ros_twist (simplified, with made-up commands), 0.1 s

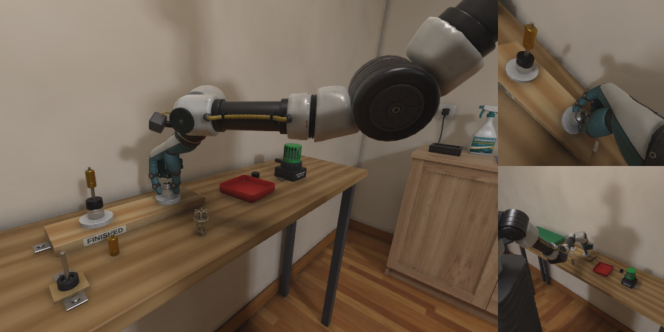R 573 -460 847, 0 0 -100, 89 -46 0, 3, tips 2 34 124, 27 60 126, 7 43 70, -10 40 63, -21 41 57. Base. Camera 358 55 1068, 5 -96 -28, -100 -6 4

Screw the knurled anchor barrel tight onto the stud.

twist: {linear: {x: 0.000, y: 0.000, z: 0.000}, angular: {x: 0.00, y: 0.00, z: 0.00}}
gripper: {position: 0.000}
thumb: {thumb_x: -0.048, thumb_y: -0.036, thumb_z: 0.003}
index: {index_x: 0.013, index_y: 0.041, index_z: 0.011}
middle: {middle_x: 0.000, middle_y: 0.000, middle_z: 0.000}
ring: {ring_x: 0.000, ring_y: 0.000, ring_z: 0.000}
little: {little_x: 0.000, little_y: 0.000, little_z: 0.000}
cmd_vel: {linear: {x: 0.000, y: 0.000}, angular: {z: 0.00}}
